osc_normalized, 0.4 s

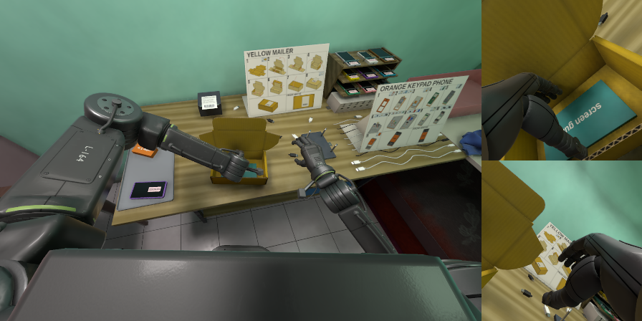R 456 -189 153, 68 18 -71, 69 18 70, 50, tips 12 8 105, 17 71 105, 3 71 105, -10 71 102, -23 73 92. L 459 10 43, 4 0 -100, -100 -1 -4, 81, tips 13 9 104, 18 -86 105, 4 -87 105, -10 -87 102, -23 -85 87. Base. Head 1 57. Camera 123 0 610, 54 1 -84, 1 -100 0

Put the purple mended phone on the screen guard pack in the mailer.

[0.000, 0.000, 0.000, 0.000, 0.000, 0.000, -0.25, 0.000, 0.000, 0.000, 0.000, 0.000, 0.000, 0.000, 0.000, 0.000, 0.000, 0.000, 0.000, 0.000, 0.000, 0.000, -0.088, 0.584, 0.252, -0.002, 0.009, -0.001, -1.00, 0.000, -0.008, 0.002, 0.000, 0.000, 0.000, 0.000, 0.000, 0.000, 0.000, 0.000, 0.000, 0.000, -0.007, -0.005, 0.000, 0.000, 0.000, 0.000, 0.000]
